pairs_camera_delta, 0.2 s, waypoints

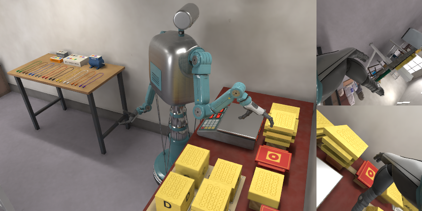R 531 97 1444, 9 84 53, 87 19 -45, 96, tips 15 -36 107, 21 130 107, 4 131 108. L -286 95 2092, -87 -8 -48, 29 -89 -37, 96, tips 15 12 123, 21 -106 124, 4 -106 125. Base. Camera 1933, -7 -84 -54

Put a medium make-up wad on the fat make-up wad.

R: position x=+52 y=-18 z=+10 rotation rx=+0.2 ry=+0.1 rz=-0.2 thumb thumb_x=+0 thumb_y=+0 thumb_z=+0 index index_x=+0 index_y=+1 index_z=+0 middle middle_x=+0 middle_y=+0 middle_z=+0 | L: position x=+0 y=+0 z=+0
